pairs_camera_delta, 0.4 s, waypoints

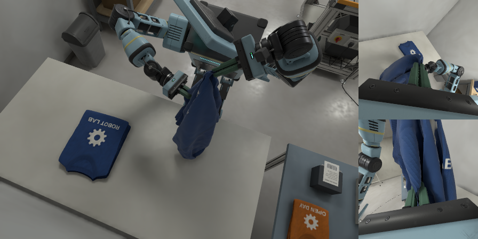R 62 -87 839, 80 56 -21, -59 72 -36, 6. L 113 -141 627, -84 28 46, -29 -95 4, 3. Base. Camera 1159, 4 -42 -91

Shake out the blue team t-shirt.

R: grip=-6 | L: position x=+0 y=+0 z=+0 rotation rx=+0.0 ry=-0.1 rz=+0.0 grip=+2 | base forward=+0 left=+0 turn_left=+0.0
